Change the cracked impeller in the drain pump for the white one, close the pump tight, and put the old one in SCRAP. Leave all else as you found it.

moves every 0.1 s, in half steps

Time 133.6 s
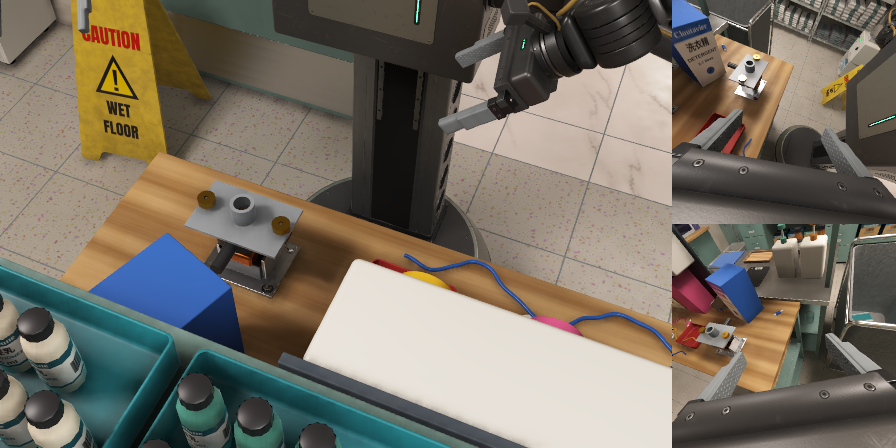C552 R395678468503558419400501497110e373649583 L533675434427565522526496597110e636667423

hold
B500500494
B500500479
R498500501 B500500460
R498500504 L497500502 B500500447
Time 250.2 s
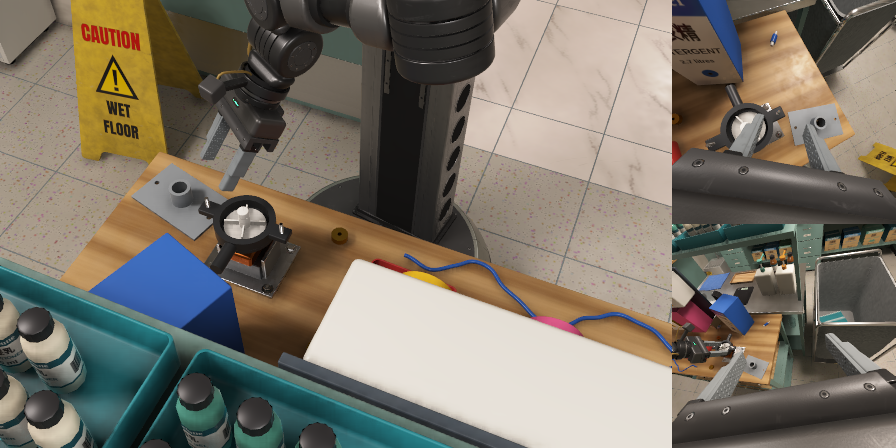C552 R385640492489558419401501514110e384611608 L453709433452584475454500589056e520625406

L439554584500522503500e430546540
L446568574500520503500
L461578554500516503500
L475574533500512503500
L490566516500508503500
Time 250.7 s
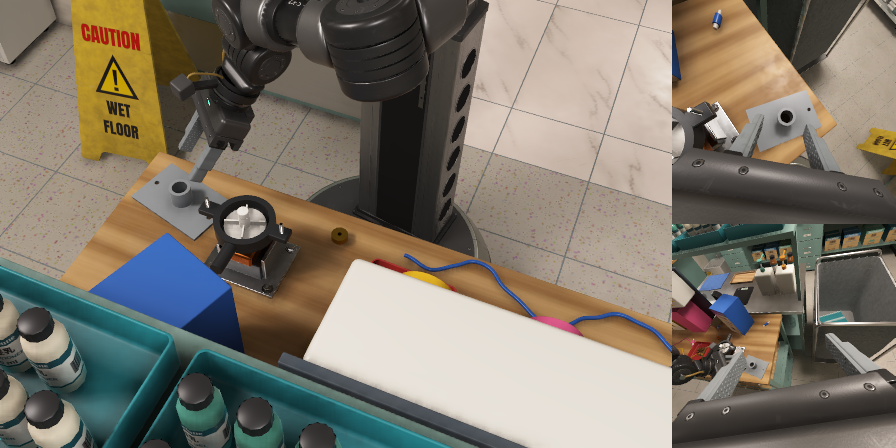C552 R384640492489558419401501514110e384611608 L441726449448583482467500595056e507640414

L497550505
L501528502
L501512502
hold
hold
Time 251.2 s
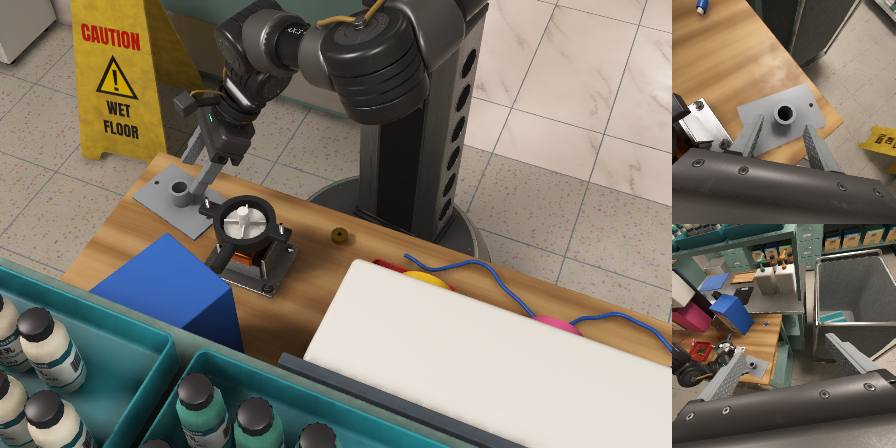C552 R385640492489558419401501514110e384611608 L440733450447583482469500595056e507647415

hold
L484512492
L467524488
L466536489
L477536493
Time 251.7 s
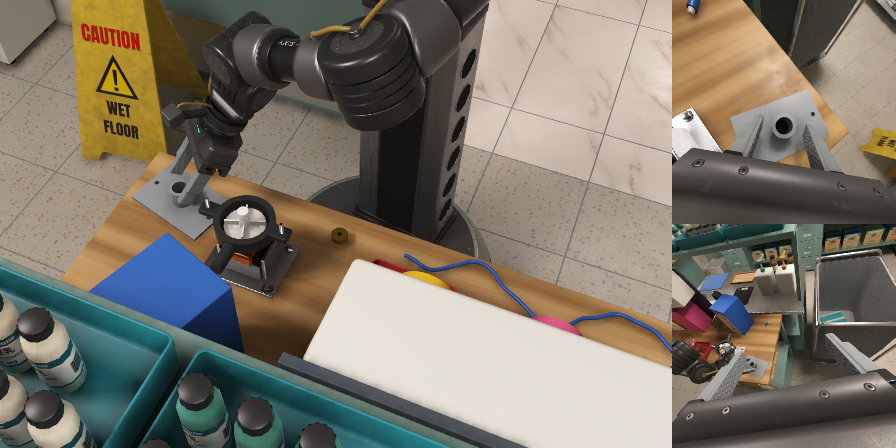C552 R385640492489558419401501514110e384611608 L435738448447583482469500595056e506650416

L489532496500502500500
L499524498
L502512499500500500500
hold
hold
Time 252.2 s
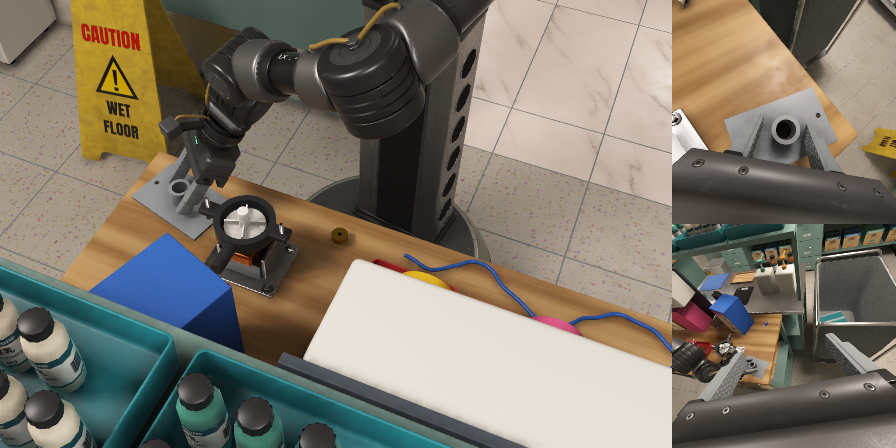C552 R385640492489558419401501514110e384611608 L434742448447583483469500595056e506654416

L501500502500500500460
L501500502500500500460
L500500500500500500460
L500500500500500500460
L500500500500500500464
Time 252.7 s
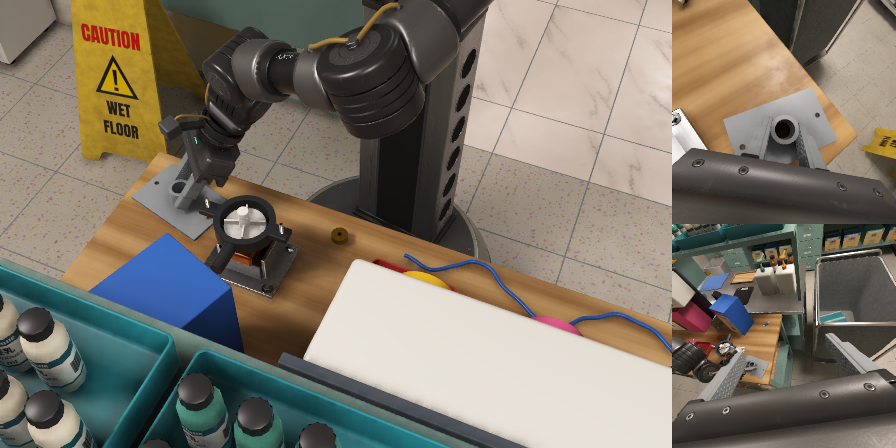C552 R385640492489558419401501514110e384611608 L434742448447583483469500595033e506654416

hold
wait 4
L502476499
L502450499
L500414500500496500500e490430497
L502390499500492500500e487408503
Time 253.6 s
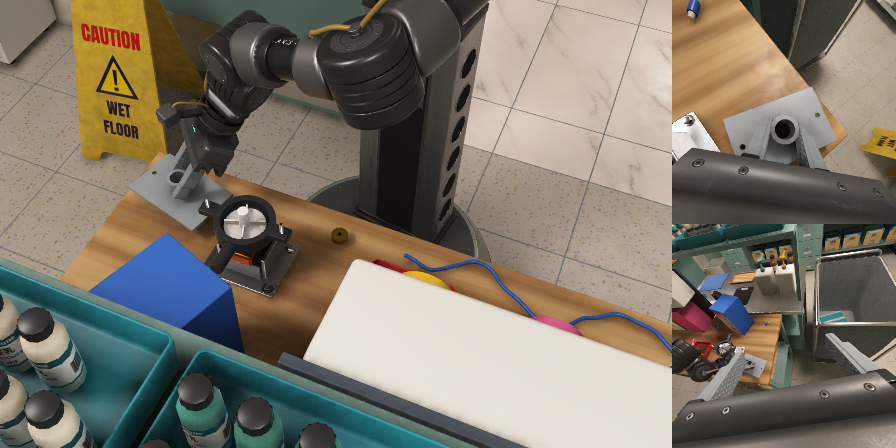C552 R385640491489558419401501514110e384611608 L434733448447583482469500595033e506647416

L502374496500490500500
L508370491500486500500
L521376478500484500500
L535388464499484498500
L553420445499484498500
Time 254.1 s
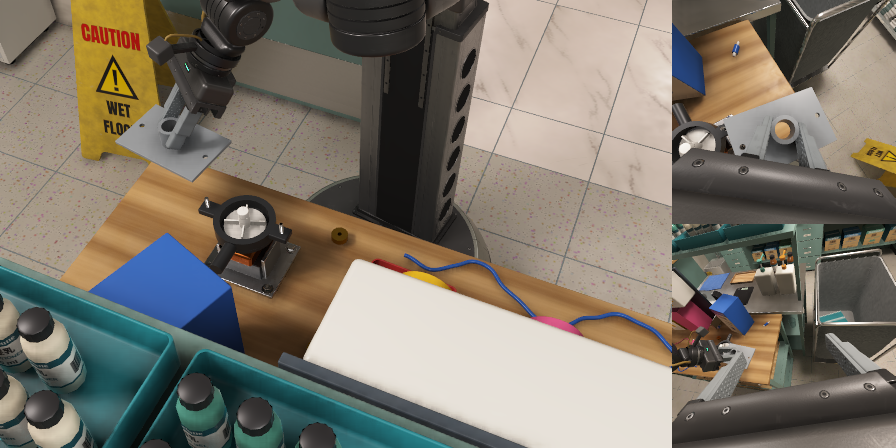C552 R384640492489558419401501514110e384611608 L438703444449583477458500591033e508623416

L566456432500484500500
L579496419500486500500e580490446
L584524413500486500500e586510444
L580540418500488500500
L567546434500492500500
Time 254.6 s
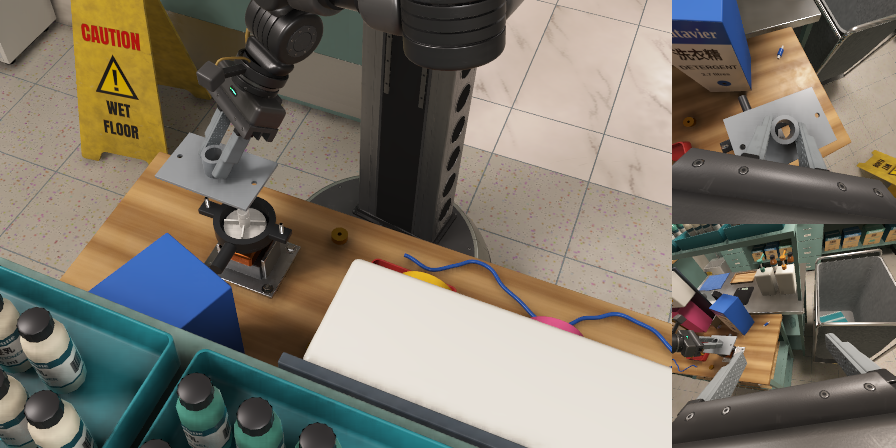C552 R385640491489558419401501514110e384611608 L456702425452583471447500585033e527621404

L543544458500496500500
L525542477
L508524494
L503510498
hold
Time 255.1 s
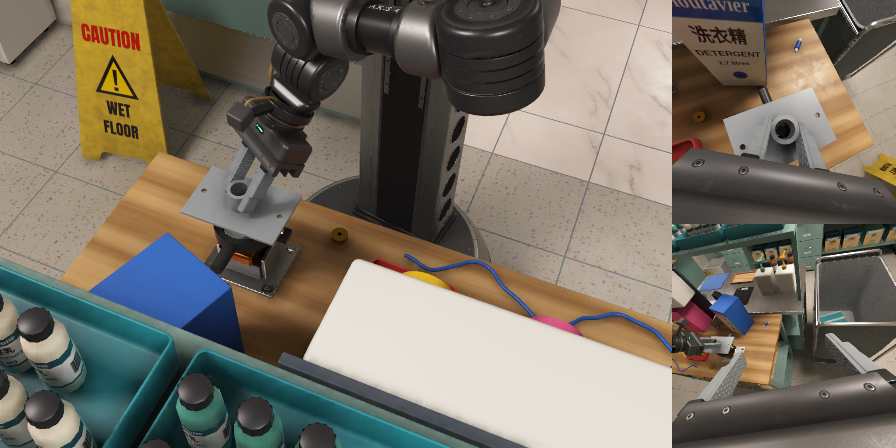C552 R385640492489558419401501514110e384611608 L463710419453583470446500584033e534628399

hold
hold
L500502500
L500506500
L501510502
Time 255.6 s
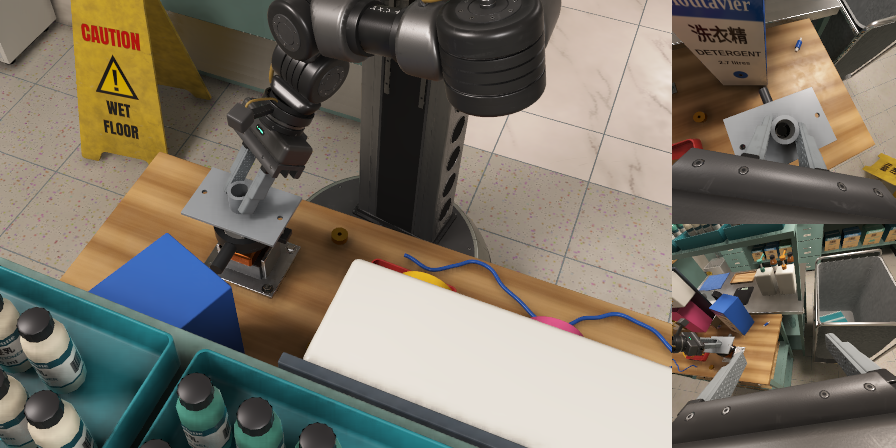C552 R385640492489558419401501514110e384611608 L463710419453583470446500584033e534629399

L501512502
L501512502
L500512500
L500512500
L500512500
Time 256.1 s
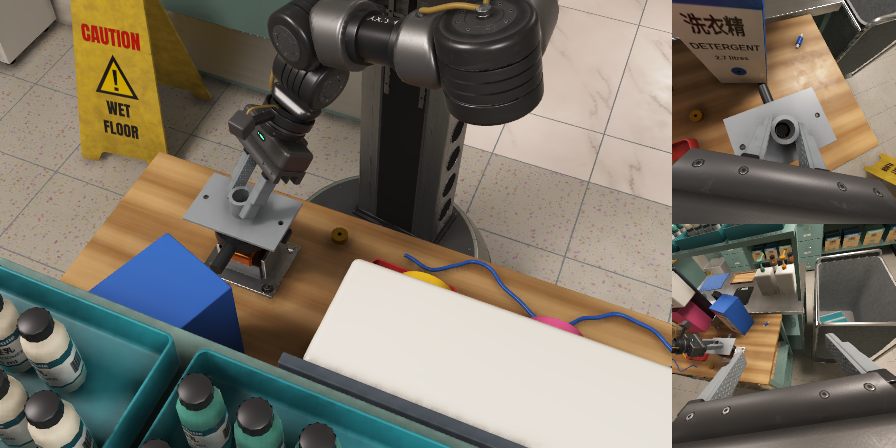C552 R385640492489558419401501514110e384611608 L463713419453583470446500584033e534632399

L500512500
L500512500
L500512500
L500512500
L500508500
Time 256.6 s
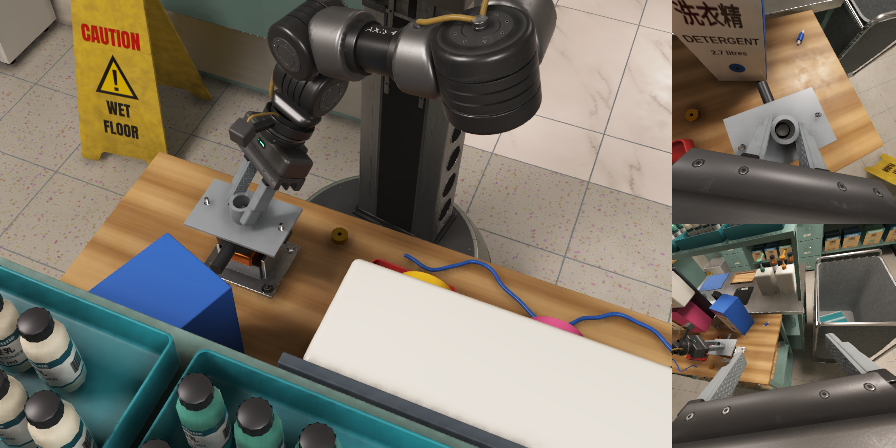C552 R385640492489558419401501514110e384611608 L463716419453583470446500584033e534635399

hold
hold
L503500500500500500523
hold
hold
L500500500
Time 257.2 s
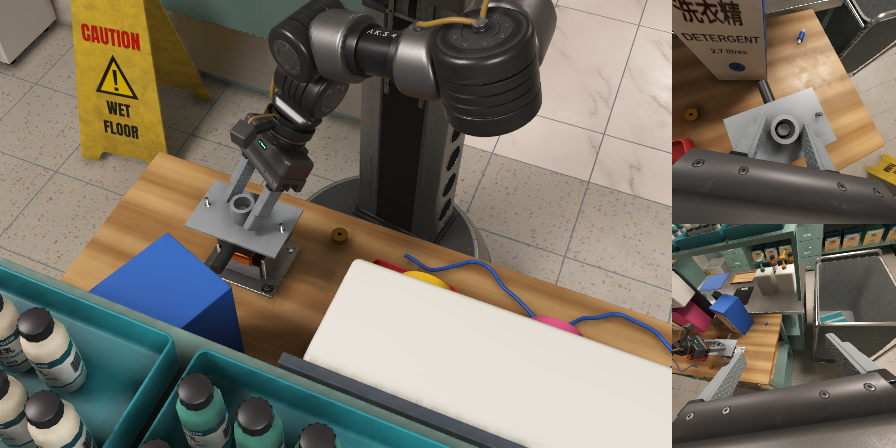C552 R385640492489558419401501514110e384611608 L463717419453583470446500584055e534635398

hold
hold
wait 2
L500476500
L502448499502500499500
L505416493506496495500
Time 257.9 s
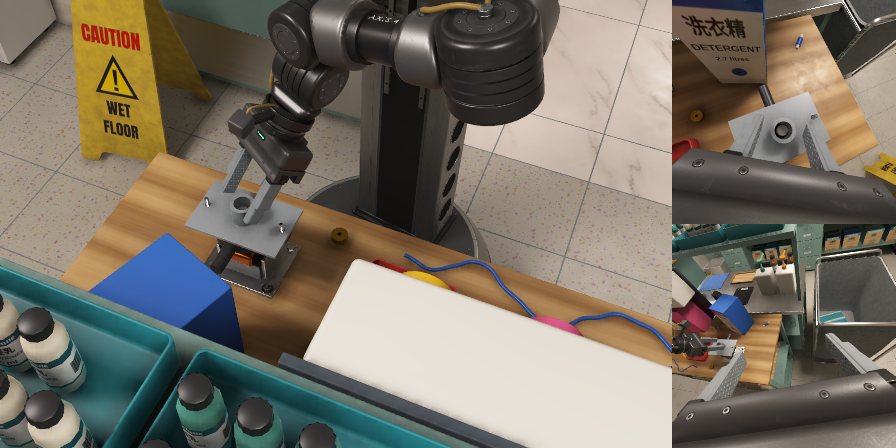C552 R385640491489558419401501514110e384611608 L463711419453583470446500584056e534631399

L513406487511492491484e521410507
L520418471513492487500
L531448452516490485500
L545496431521486481500
L555536418524484476500
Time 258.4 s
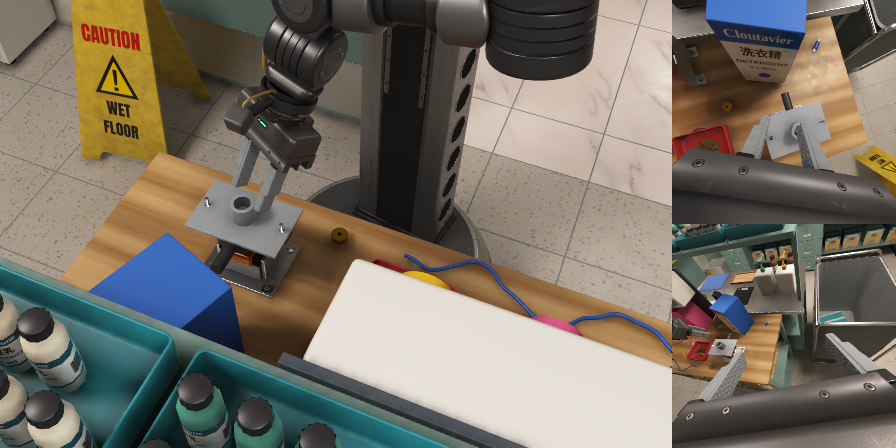C552 R385640492489558419401501514110e384611608 L470698408467592479438496578040e544617398

L558572415526482472500
L556586417525480470500
L554594421525478470500
L551592423522480473500
L546588433517484476500
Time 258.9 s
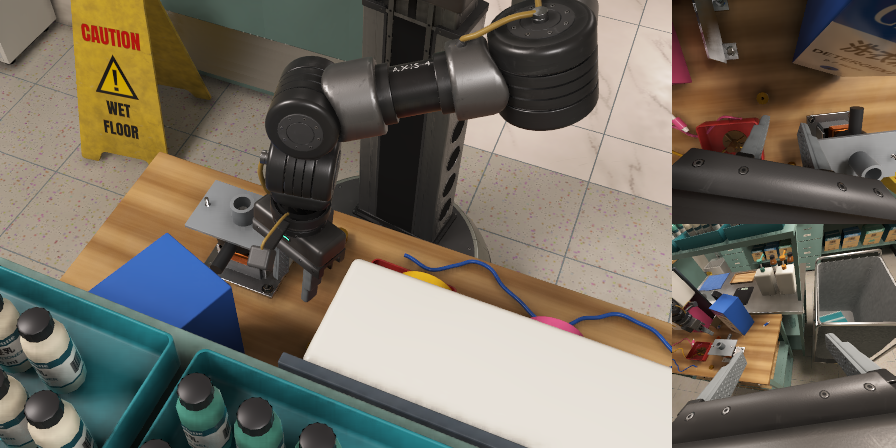C552 R385640492489558419401501514110e384611608 L484720388493600496425497566040e547629395

L539582440511488481500
L526568459506492488500
L516552475
L507530492
L503510498
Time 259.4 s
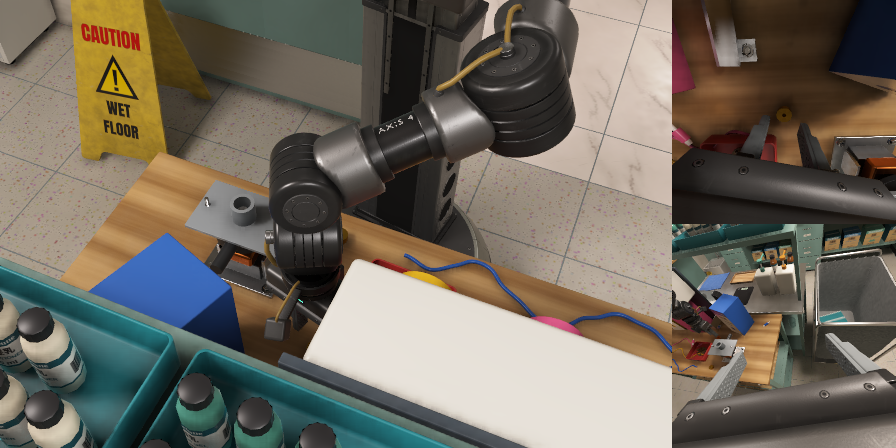C552 R385640492489558419401501514110e384611608 L489733381500600500422500563040e542639396

hold
hold
hold
L500516500
L500532500
L501544502e488522502
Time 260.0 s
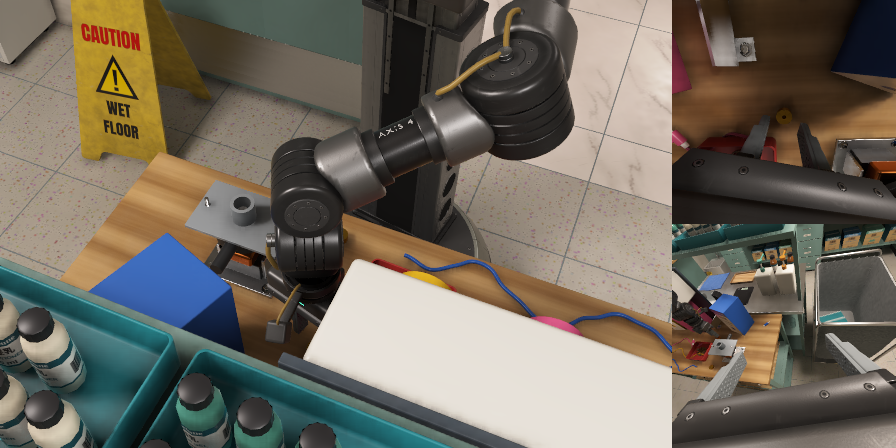C552 R385640492489558419401501514110e384611608 L489736381500600500422500562040e542641396

L500544500
L500540500
L500528500
L500514500
hold
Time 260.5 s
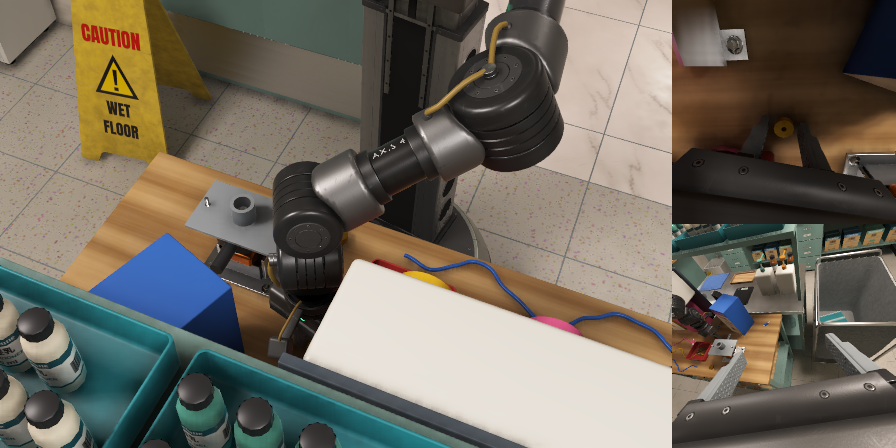C552 R385640492489558419401501514110e384611608 L489744381500600500422500562040e540646397

hold
L500500500500500500473
hold
hold
hold
hold
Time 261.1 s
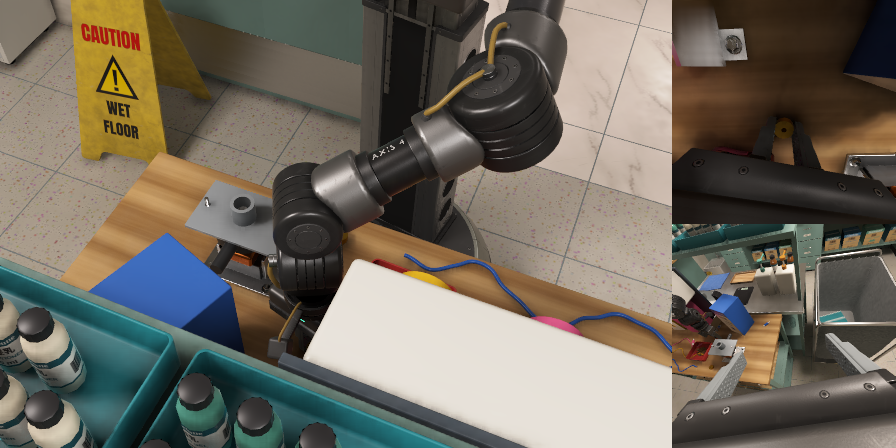C552 R385640492489558419401501514110e384611608 L489745381500600500422500562023e540646397

hold
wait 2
L500476500
L498452504500494500500
L487420516500464500500
L475406533500432500500e494442502
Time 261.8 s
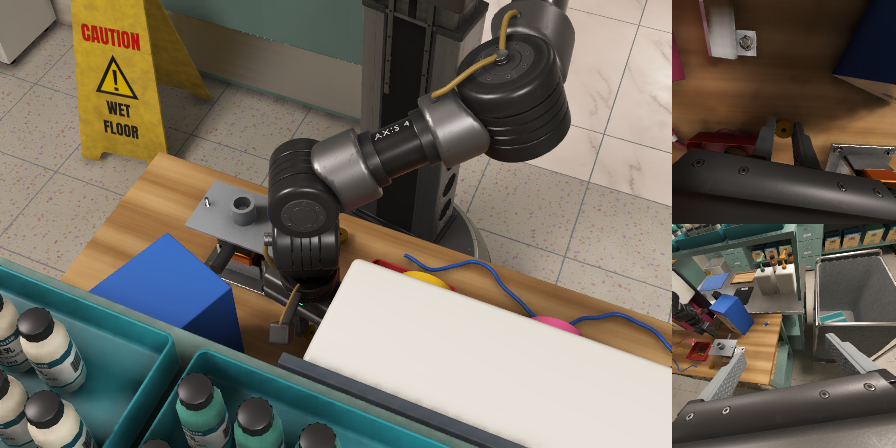C552 R385640491489558419401501514110e384611608 L487734383500600500413500550023e541641396

L462406546500406500500e481428508
L456422553500394500500e468428515
L452436556500388500500e458440521
L452446556500388500500e461452521
L454454555501388502500e459462522
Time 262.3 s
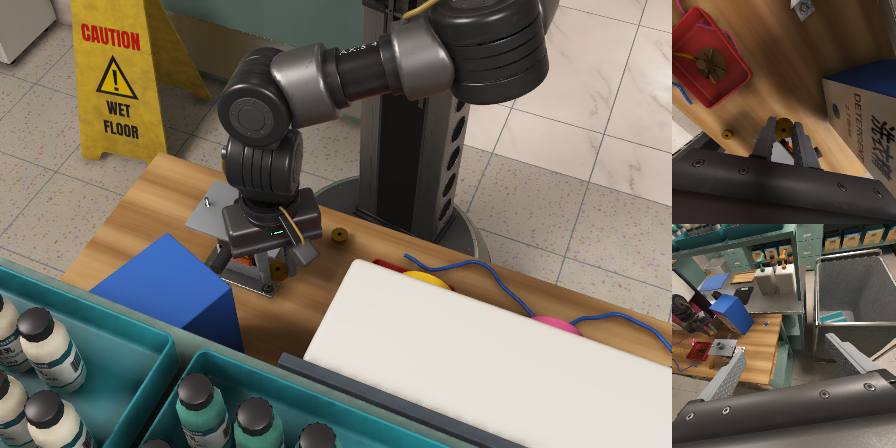C552 R384640492489558419401501514110e384611608 L476716396500600500408500462023e534626400

L455458556501386502500e459460525
L454460557501386502500e457458529
L451460560500386500500e455466531
L447464562500386500500e451472534
L444468565501386502500e447470540
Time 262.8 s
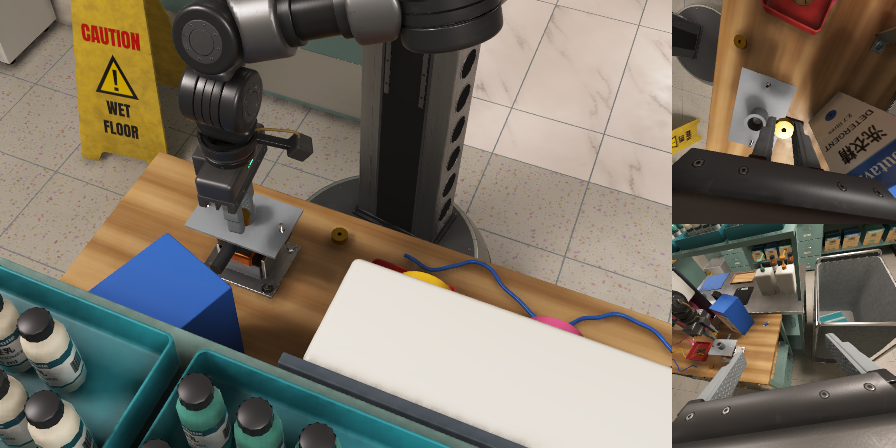C552 R385640492489558419401501514110e384611608 L464707411500600500480500402023e523617407

L441476570501390502500e444480542
L442488572501398502500e440494543
L449514564500414500500e443512538
L462538546500438500500e454530526
L479550525500464500500e472538512
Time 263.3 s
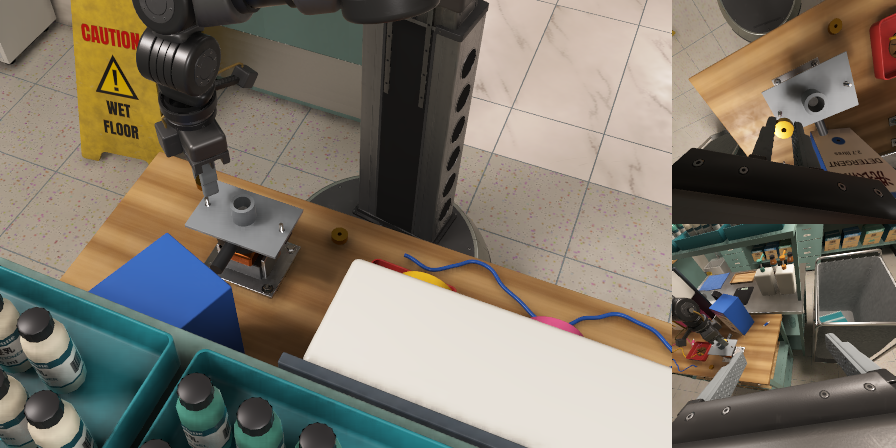C552 R384640492489558419401501514110e384611608 L451709426501600500550500414023e509617417

L492544509e488532502
L500526500e498518497
Le499508498
hold
hold
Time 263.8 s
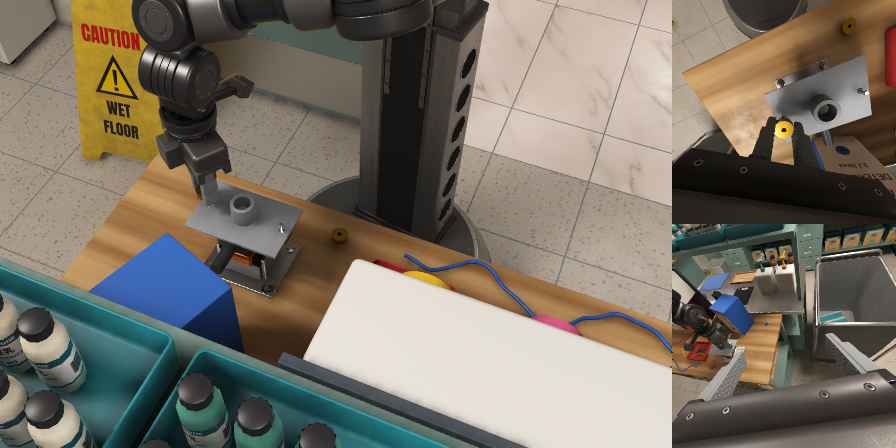C552 R385640492489558419401501514110e384611608 L451714426500600500553500415023e507621417

hold
L500502500
L500506500
L500508500
L500510500
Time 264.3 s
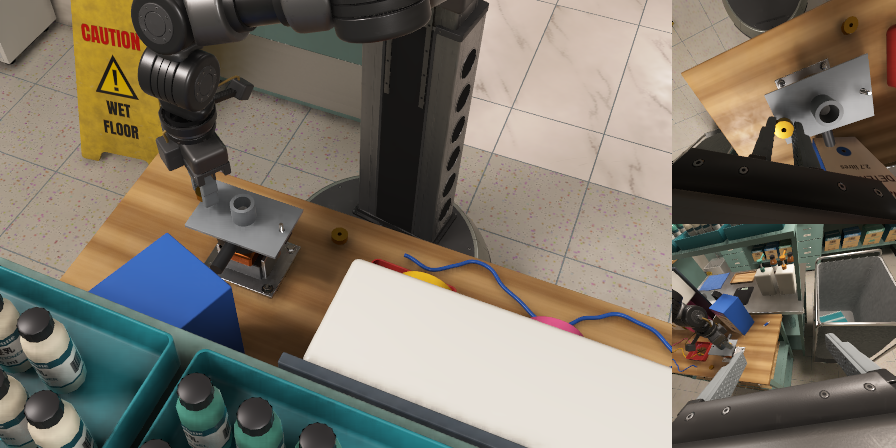C552 R385640492489558419401501514110e384611608 L451715426500600500552500415023e507622417

L500510500
L500510500
L500510500
L500510500
L500508500
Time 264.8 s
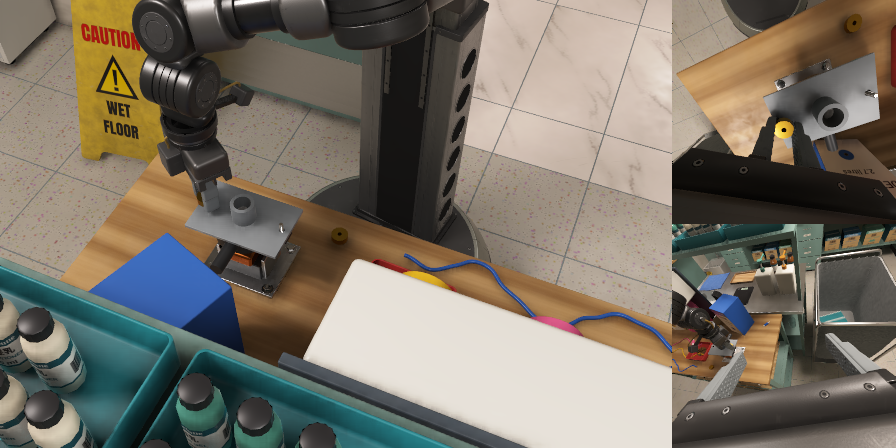C552 R385640492489558419401501514110e384611608 L451717426500600500552500415023e506624417

hold
hold
hold
L500502500501544502500
L500502500500590500500e496478508
L500502500500618500500
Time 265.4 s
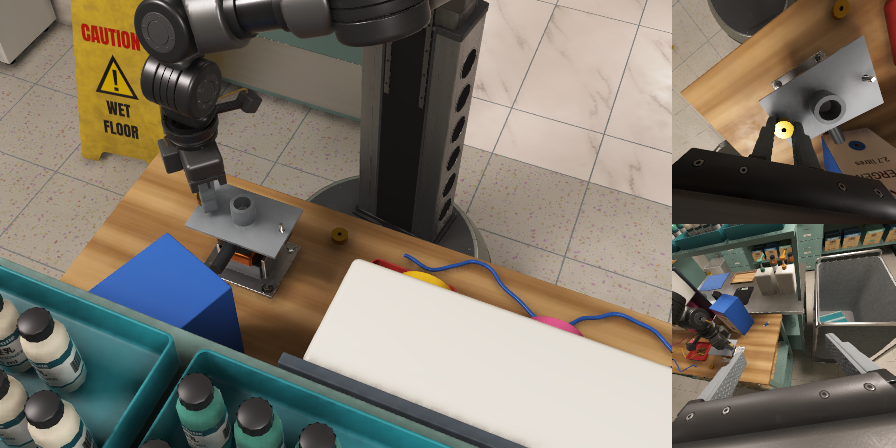C552 R385640492489558419401501514110e384611608 L451717426500600500527500404023e506622417

L498502501500622500500e492466516
L498502501500622500500
L498502501500620500500
L498502501500620500500
L498502501499620498500e495490509
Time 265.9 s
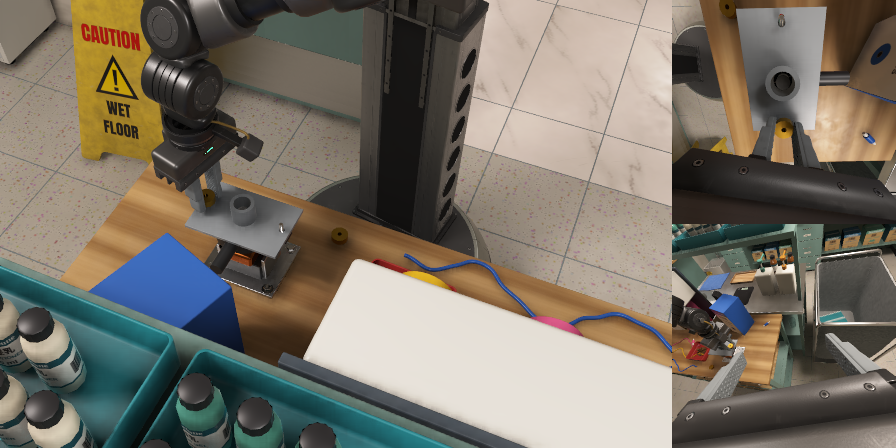C552 R385640492489558419401501514110e384611608 L451717426500600500431500427023e505615421

L498502501499622498500e497498505
L498502501500620500500e499506498
L500502503502618499500e498502501
L501502502500620497500e498502501
L501502502499620498500e498502501
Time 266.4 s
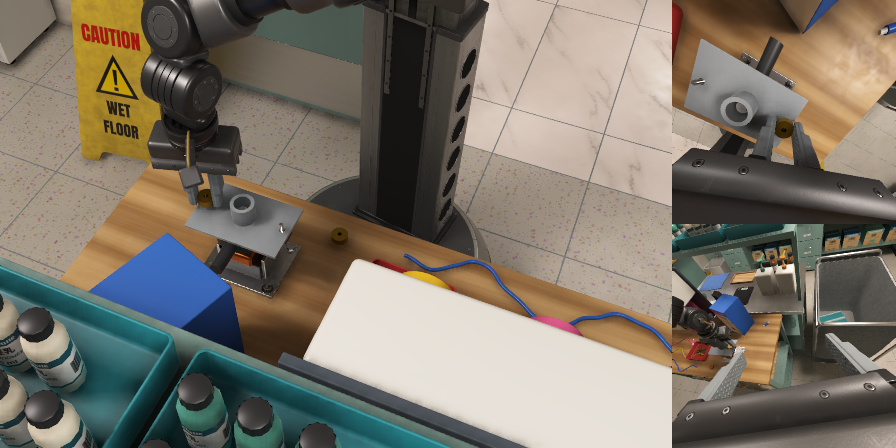C552 R385640492489558419401501514110e384611608 L451717426500600500403500522023e504615421

L501502502500620497500e498500501
L501502502500620497500e497500502
L501502502499620498500e497506500
L501502502499620498500
L501502502499620498500e497502502
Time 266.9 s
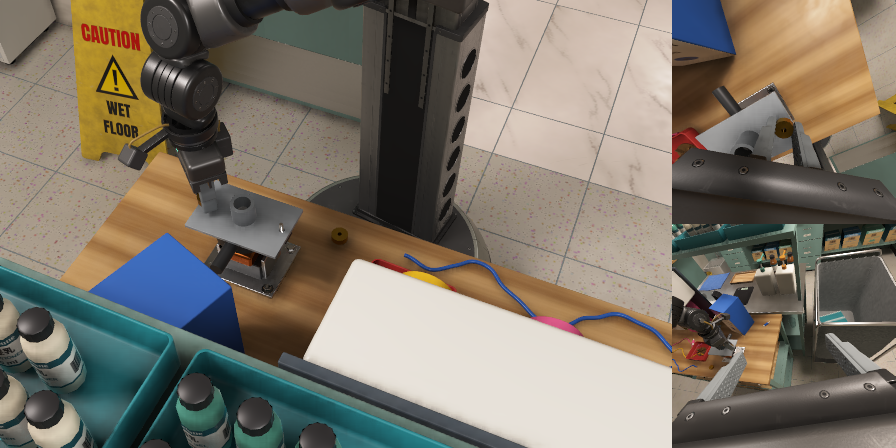C552 R385640492489558419401501514110e384611608 L450717426500600500469500595023e504614421

L501502502499620498500e498502501
L501502502500620497500e498502501
L500502500499620498500e497500502
L500502500499620498500e499506498
L500502500499620498500
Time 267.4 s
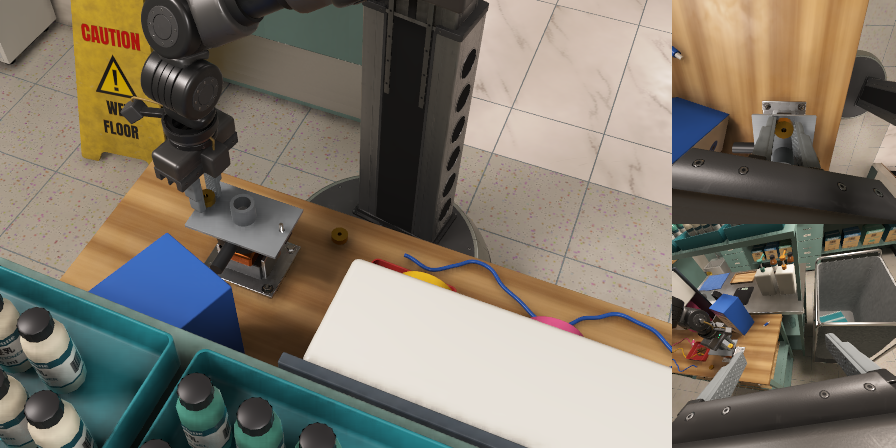C552 R385640492489558419401501514110e384611608 L450717426500600500566500575023e504615421

L500502500499620498500e498496504
L500502500499620498500
L500502500499610498500
L500502500499574498500
hold
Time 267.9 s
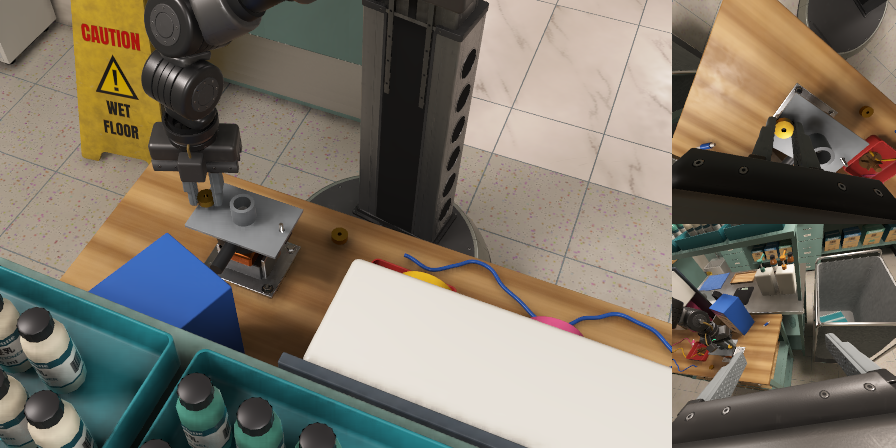C552 R385640492489558419401501514110e384611608 L451717426499600500600501493023e503612424

hold
L500500500500500500500
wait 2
L500502500500500500510
L500502500500500500509
hold
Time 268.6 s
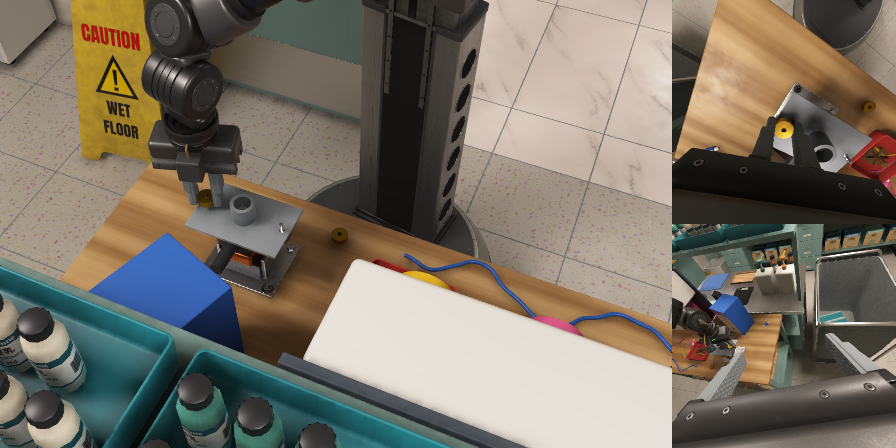C552 R385640492489558419401501514110e384611608 L451717426499600500599501490026e503611424

hold
hold
hold
L502498499500474500500
L500498500500430500500
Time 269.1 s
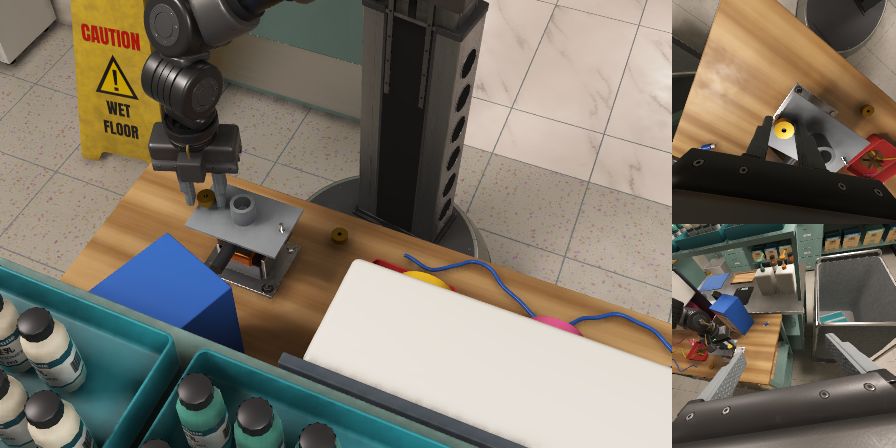C552 R385640492489558419401501514110e384611608 L451717426500600500600500501032e503612423

L500500500500392500500
L500502500500380500500
L502500499500378500500
L502498499498378501500
L500500500498376501500
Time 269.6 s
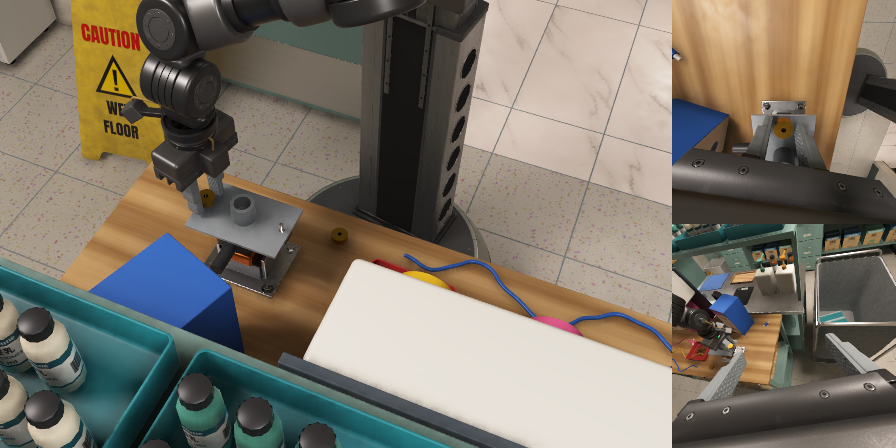C552 R385640492489558419401501514110e384611608 L451717426500600500550500587032e505619419

L500500500498376501500
L500500500501378502500
L500500500501380502500
L502500499500380500500e502512496
L501500502500376500500e498502501
